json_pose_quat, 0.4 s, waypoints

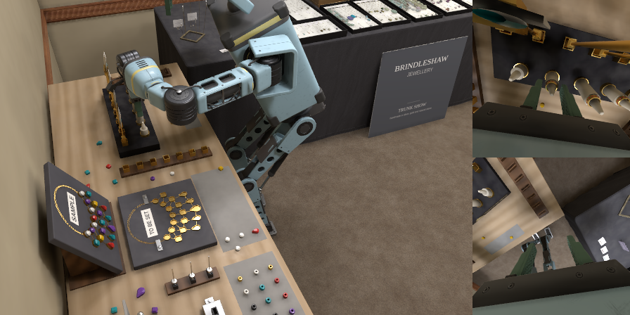R 346 -313 297, 1 0 -100, -18 -98 0, 61. L 519 112 93, -1 1 -100, 16 -99 -1, 35. Base. Camera 432 1420 1033, -16 -71 -68, -98 21 2
{"right": {"position": [0.346, -0.313, 0.297], "rotation": [0.001, -0.996, 0.091, -0.005], "gripper": 0.061}, "left": {"position": [0.519, 0.112, 0.093], "rotation": [0.003, -0.997, -0.082, 0.007], "gripper": 0.035}, "base": [0.000, 0.000, 0.000]}

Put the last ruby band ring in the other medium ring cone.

{"left": {"position": [0.507, 0.110, 0.136], "gripper": 0.036}}
